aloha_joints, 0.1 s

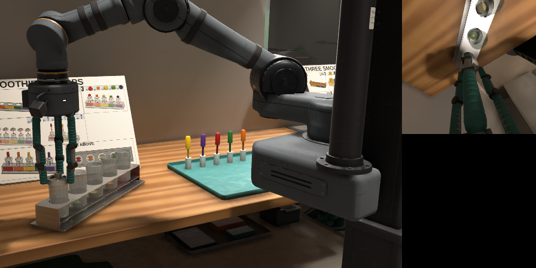R joints -8 -49 53 59 -23 81 37, 468 429 112, -1 0 -100, -4 -100 0, 48. Torso joints 699. Base. Camera -497 865 445, 73 -64 -23, -65 -76 2
[-0.145, -0.863, 0.926, 1.024, -0.395, 1.417, 0.642, 0.37, 0.699, 0.000, 0.000, 0.000]

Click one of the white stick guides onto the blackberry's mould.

[-0.141, -0.865, 0.947, 1.025, -0.386, 1.394, 0.649, 0.28, 0.698, 0.000, 0.000, 0.000]
